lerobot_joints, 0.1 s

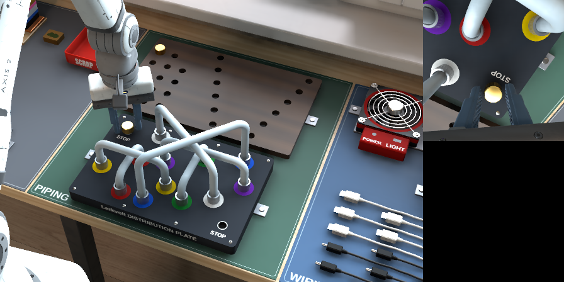R joints 1 41 116 0 23 151, 533 -10 30, 0 0 -100, -47 88 0, 30. Torso joints 495. Camera -251 -409 939, 64 19 -74, 27 -96 -1
{"j1.pos": 1.2, "j2.pos": 41.2, "j3.pos": 115.6, "j4.pos": 0.3, "j5.pos": 23.1, "j6.pos": 150.7, "grip.pos": 27, "t1.pos": 495.4}

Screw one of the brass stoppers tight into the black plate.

{"j1.pos": 1.3, "j2.pos": 41.0, "j3.pos": 115.5, "j4.pos": 0.3, "j5.pos": 23.4, "j6.pos": 137.2, "grip.pos": 27, "t1.pos": 495.4}
